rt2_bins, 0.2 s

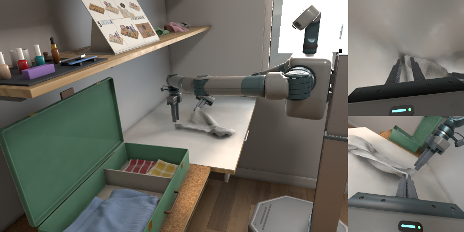R 720 -125 72, 8 95 -30, 92 4 38, 3. L 785 42 62, 0 0 -100, 6 -100 0, 31. Base. Camera -30 1424 738, 48 -79 -38, -87 -49 -7

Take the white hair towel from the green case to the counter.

0 128 128 128 128 128 128 254 128 128 127 128 128 128 193 128 128 128
